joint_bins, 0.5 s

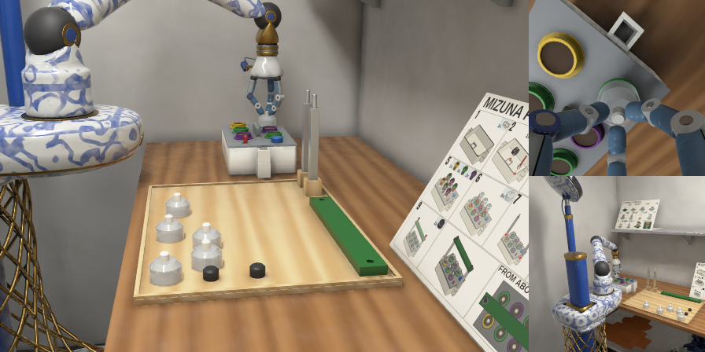R joints -54 60 -45 73 43 65 -2, 557 283 127, 0 0 -100, 99 12 0, 17, tips 0 -17 145, 15 9 145, -14 8 145. Torso joints 585. Base. Camera 315 -1283 394, 14 95 -28, 99 -15 0

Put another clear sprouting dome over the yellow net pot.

128 127 128 128 127 129 128 58 128 126 129 129 129 129 126 130 129 128 128 128 128
